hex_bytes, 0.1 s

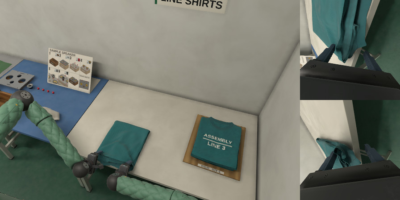R -135 1276 648, 24 68 69, -23 73 -64, 88. L -328 1275 719, 25 68 69, -23 74 -64, 88. Base. Camera 2059, 0 72 70, 100 0 0

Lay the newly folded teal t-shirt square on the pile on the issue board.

80180E80E8008008003427F880F80C800800800333800800800
